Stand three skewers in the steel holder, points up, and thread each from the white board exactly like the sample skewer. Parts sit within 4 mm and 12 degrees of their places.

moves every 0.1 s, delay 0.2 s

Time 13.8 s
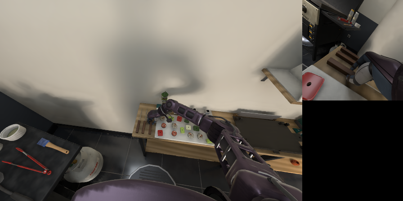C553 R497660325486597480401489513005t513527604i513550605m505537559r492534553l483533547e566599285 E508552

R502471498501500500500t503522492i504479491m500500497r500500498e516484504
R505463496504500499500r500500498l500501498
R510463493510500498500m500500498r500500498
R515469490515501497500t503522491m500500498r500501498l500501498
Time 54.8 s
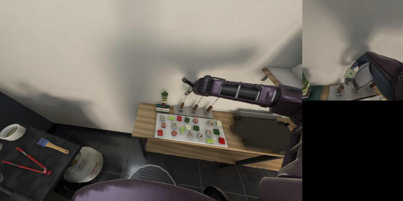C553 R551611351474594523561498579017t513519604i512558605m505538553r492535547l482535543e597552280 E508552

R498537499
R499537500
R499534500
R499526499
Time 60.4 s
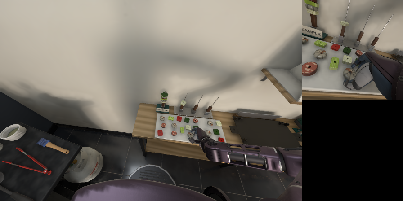C553 R559657304471594518547498588024t513514604i513565605m505536562r492534555l482532550e608575253 E508552

Ri500496500
Rt500500501i500499500
R499500500t501504499i501495499m500500499r500500499l500501499
Rt501507499i501493499m500500497r500500497l500500498
Rt501508499i501492499
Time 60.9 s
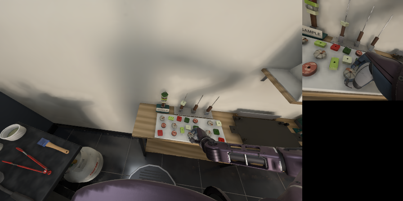C553 R559657304471594518548498588021t512516604i513562605m505536562r492534555l482532550e608575253 E508552

Rm500500497l500500498
Rt500508499i500492499m500500497r499500498l501500498
R499493500t500509498i500492498r499500498
R499482501i501491498m500500497r500500498l501501498
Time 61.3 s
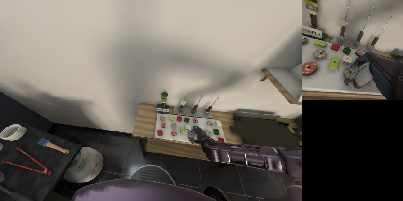C553 R559657304471594518547498588019t513517604i513560605m505537559r492534552l482533548e608575253 E508552

R498469507t501510498r500500498l500500498
R497459517500503500500m500500498r500500498l500500498
R497455526500506500500e501480510
R496456532500507500500m500501498r500501498l500501499e499479517
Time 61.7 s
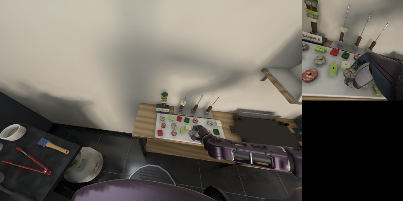C553 R558649306471594518548498588018t513518604i513560605m505537555r492534550l483533545e610572252 E508552

R496458535500507500500
R496458536500507500500
R496457536500507500500
R496457536500507499500
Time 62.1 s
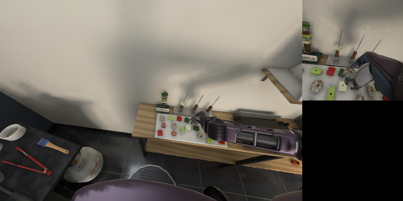C553 R558631319473594521556498583018t513518604i513560605m505538553r492535548l482534544e610564257 E508552

R496460537500507499500r500501499l500501499e489480525
R496464539500507500500e487479526
R497471536500506500500
R497480529501505500500
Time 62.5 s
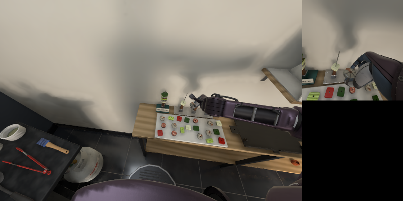C553 R557615334475594523564498577018t513518604i513560605m505538553r492535547l482534543e606557266 E508552

R498490518
R499495508
hold
hold
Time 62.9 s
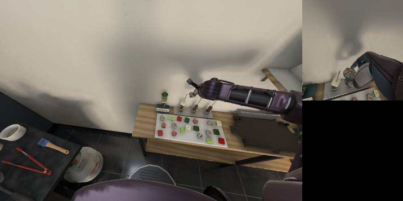C553 R556608345476594525568498573018t513518604i513560605m505538553r492535547l482535543e602552274 E508552

hold
hold
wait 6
R493501503
R488502508
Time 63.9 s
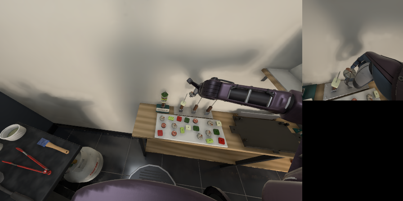C553 R556608345476594525568497573018t513518604i513560605m505538553r492535547l482535543e601552274 E508552

R484502511
R485503511
R490504507
R496505502
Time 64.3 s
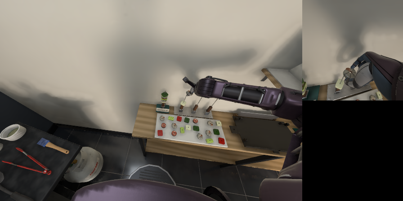C553 R552609348477594525568497573018t513518604i513560605m505538553r492535547l482535543e599553278 E508552

R498507499
R499511499
R499518499
R499524500e498509502
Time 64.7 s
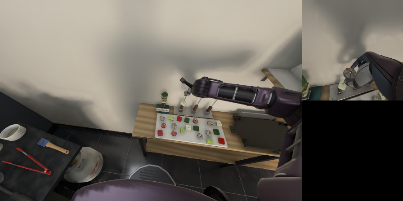C553 R550611349476594525568497573018t513518604i513560605m505538553r492535547l482535543e597554280 E508552

R499529499
R499532499
R499532499
R499529499
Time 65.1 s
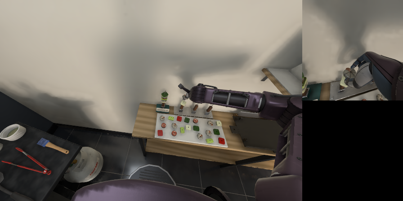C553 R551621349476594525568497573018t513518604i513560605m505538553r492535547l482535543e596558281 E508552

R499522499
R499514499
R498506499
R499502499
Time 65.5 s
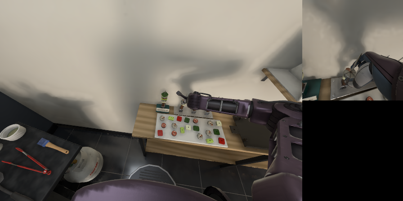C553 R550632349476594525568497573018t513518604i513560605m505538553r492535547l482535543e594565282 E508552

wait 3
Rt500505499i500496499
Rt499500500i500499500
Rt500498500i500502500
R500500498t500496500i500504500
R507499490t500494500i500507500m500499502r500500501l500500501e508496492
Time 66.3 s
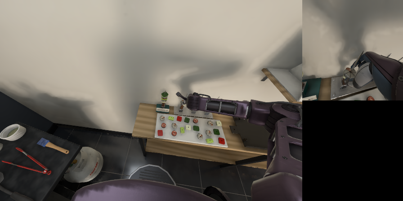C553 R551633349476594525568497573019t513518604i513561605m505538553r492535547l482535543e594567282 E508552

R512498479500498500500t500498500i500502500m500499504r500498502l500498502e516494483
R505499466500493500500i500499500m500500505r500499505l500498504e520495477
R492503458500487500500t500502500i500498500m500500505r500499503l500499503e517501477
R478510459500483500500m500500505r500500502e511506483
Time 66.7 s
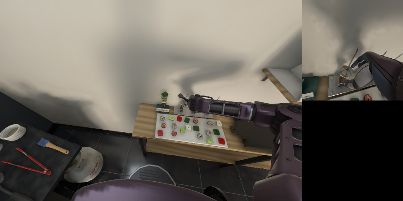C553 R553633345476594525568497574026t513513604i513566605m505537555r492535548l482534544e597565278 E508552

R470517468500481500500r500500502l501500501e502511493
R467526485499480500500l501500501e493514505
R469532499499481500500m500500501l500500501e488515512
R476529507500485500500r500500502l500500501
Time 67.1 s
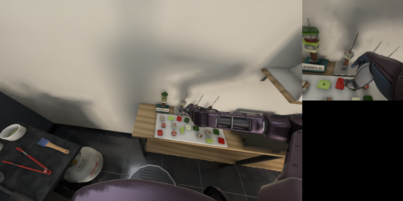C553 R547637331472594520551497586023t513515604i513564605m505537561r492534552l482533547e601567273 E508552

R484521508500489500500l500500501
R491511505l500500501
Rr500500501l500500501
Rl500500501
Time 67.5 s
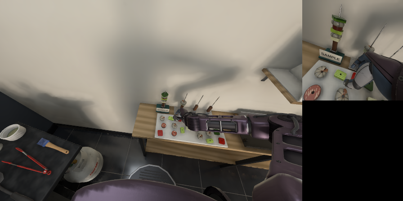C553 R537648331468594512531498595023t513515604i513564605m505537562r492534554l482533548e596573277 E508552

hold
Rl500500501
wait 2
R492507502
R485515504
R486520503
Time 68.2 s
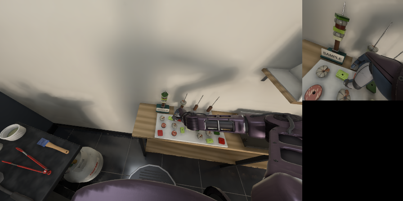C553 R536649332468594512529498596023t513515604i513564605m505537562r492534555l482533550e595574278 E508552

R492518502t500505500i500496500
R497511500
R499504499500499500500i500495500
Rt500504500i500496500
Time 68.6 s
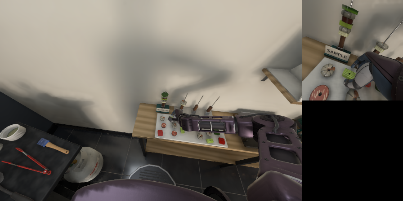C553 R532656333468594512529498596022t513515604i513563605m505537562r492534555l482533550e591579280 E508552

Ri500496500
Rt500504500i500496500
Rt500504500i500496500
Rt500504500i500496500
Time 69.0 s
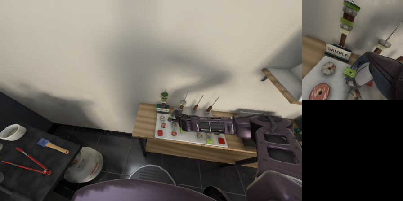C553 R532657333468594511528498596014t513521604i513558605m505537562r492534555l482533550e590580280 E508552

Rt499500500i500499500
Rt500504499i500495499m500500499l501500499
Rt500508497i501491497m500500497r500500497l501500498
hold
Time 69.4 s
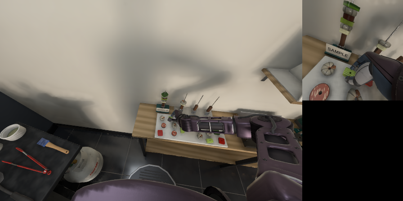C553 R532657333468594511529498596011t513522605i513556606m505537562r492534555l482533550e590580280 E508552

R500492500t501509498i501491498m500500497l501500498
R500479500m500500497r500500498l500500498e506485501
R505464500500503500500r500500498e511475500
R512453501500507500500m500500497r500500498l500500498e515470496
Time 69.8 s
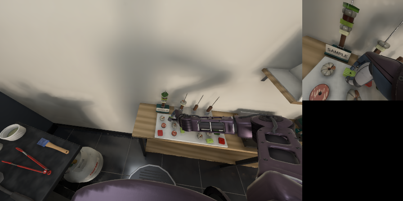C553 R532655333468594512529498596009t513524604i513554605m505537559r492534552l483533548e591579280 E508552

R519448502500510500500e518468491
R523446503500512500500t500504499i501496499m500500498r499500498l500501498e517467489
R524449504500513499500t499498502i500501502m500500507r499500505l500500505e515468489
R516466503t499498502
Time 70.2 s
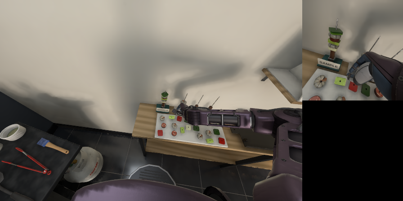C553 R538636334469594515538498592000t514532602i514546603m505537555r492534550l482533545e596568278 E508552

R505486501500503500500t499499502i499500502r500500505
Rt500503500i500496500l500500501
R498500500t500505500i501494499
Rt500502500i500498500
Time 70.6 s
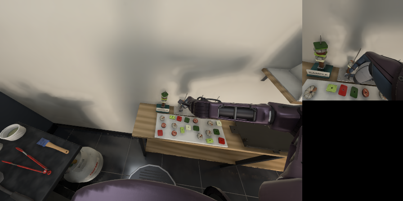C553 R544625335471594518547498588000t513530604i513547606m505537562r491534555l482533550e600560275 E508552

R498504499500499500500t500485500i499516500
R497510499500497500500t500482500i499521500
R496519499500494500500t500484500i499517499
R495526499500491500500
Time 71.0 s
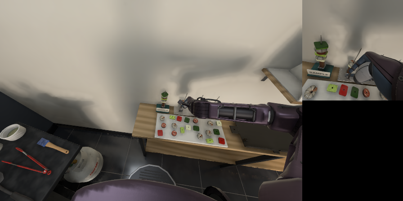C553 R543626335470594518546498589005t513526605i513551606m505537562r492534555l482533550e600560275 E508552

R494531499500489500500
R493534499500489500500e495516502
R493533498500490500500e494515503
R494529498500491500500e494514503
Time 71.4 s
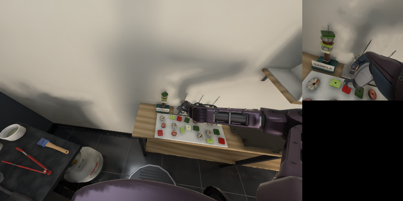C553 R541637335468594514535498594023t513515605i513564605m505537562r492534555l482533550e599565275 E508552

R495521499501493500500
R497514499501495500500
R497507499
hold
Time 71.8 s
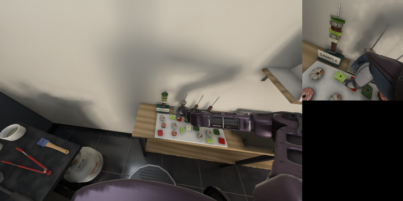C553 R540647334467594510524498597023t513514605i513564605m505537562r492534555l482533550e597571276 E508552

hold
hold
hold
R493504500
R487509501
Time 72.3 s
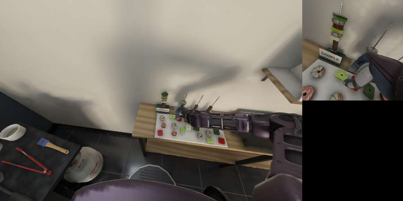C553 R539649334467594510522498597023t513514605i513564605m505537562r492534555l482533550e597572276 E508552

R486513501
R489513501
R494513500
R497512500t500506500i500495500
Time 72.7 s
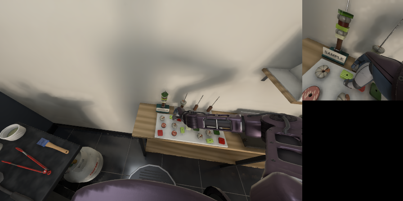C553 R535653335467594510522498597023t513514605i513564605m505537562r492534555l482533550e594575278 E508552

R499507500500500499500
Rt500506500i500495500
Rt500505500i500495500
Rt500505500i500495500
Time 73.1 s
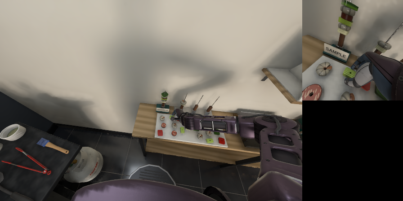C553 R534657335467594510522498597017t513519605i513560605m505537562r492534555l482533550e592579279 E508552

Rt500505500i500495500
Rt500502500i500497500
Rt500504499i501496499m500500499
Rt500508497i501491497m500500497r500500498l500500498
Rt500509497l501500498
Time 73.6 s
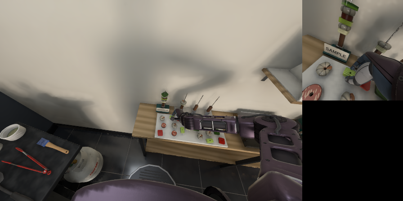C553 R534656335468594510522498597011t513523605i512556606m505537562r492534555l482533550e592579279 E508552

Rt501510498i501491498m500500497r500500497
R499500499t501510498m500500497l501501498
R499493499r500500498e502492502
R500480499m500500497r500500498l500500498
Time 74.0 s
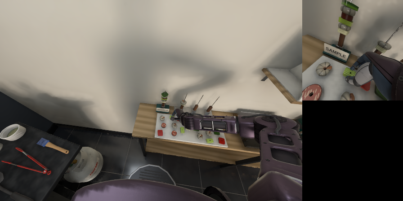C553 R534656335468594510522498597009t513524604i513555605m506537559r492533553l483533548e592579279 E508552

R504465500500503500500
R511453500500507500500m500500497r500500498l500500498
R517446500500512500500e517467491
R521445500500514500500m500500498r500500498l500501498e516467489
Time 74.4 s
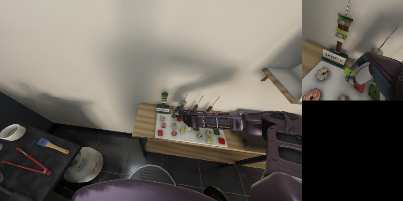C553 R536647335468594511525498597009t513525605i513555605m506537556r492533551l482533546e594574279 E508552

R522447501500515500500e515467488
R523447502500516500500
R524449508500516500500m500501499r500501499l500501499
R526454517500515500500
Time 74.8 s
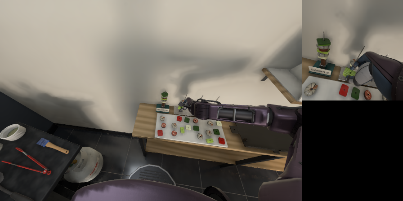C553 R545625336470594517543497590009t513525605i513555605m506537553r492533549l482534544e600561275 E508552

R523464523499512500500
R517477523499508500500e499485502
R510488517500504499500r500501499e497491504
R504495508501502499500e498495502
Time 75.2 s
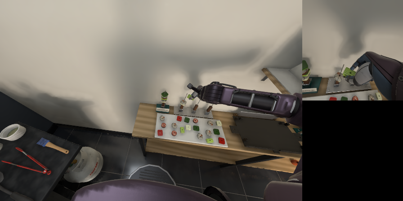C553 R554609343473594522560498580009t513525605i513555605m506538553r492534548l482535543e603552272 E508552

hold
hold
hold
hold
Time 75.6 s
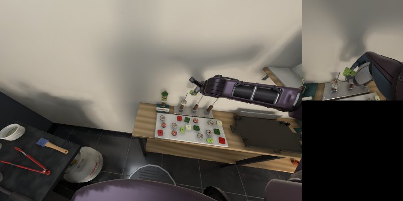C553 R557606346475594523562497579009t513525605i513555605m506538553r492535547l482535543e602548273 E508552

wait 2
R493501504
R488502508
R484503511
R485503510
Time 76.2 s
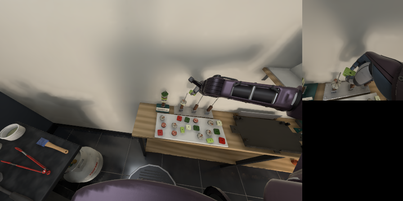C553 R555606347475594523562497579009t513525605i513555605m506538553r492535547l482535543e601548274 E508552

R490503506
R495505502
R499508499
R500511499
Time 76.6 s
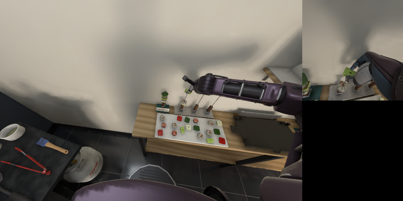C553 R551608350475594523562497579009t513525605i513555605m506538553r492535547l482535543e598549279 E508552

R499516499
R498521500
R498526499e497510504
R499528499e496511504
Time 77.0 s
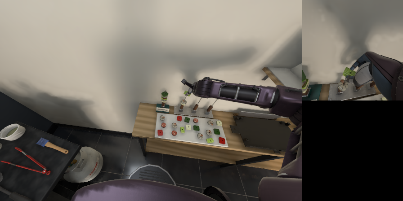C553 R551613350475594523562497579009t513525605i513555605m506538553r492535547l482535543e597552280 E508552

R499526499e496515503
R499523499e497514502
R499518499
R499511499
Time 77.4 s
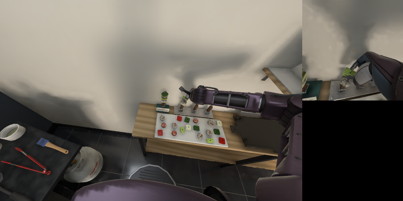C553 R551625350475594523562497579009t513525605i513555605m506538553r492535547l482535543e596558281 E508552

R499505499
hold
hold
hold
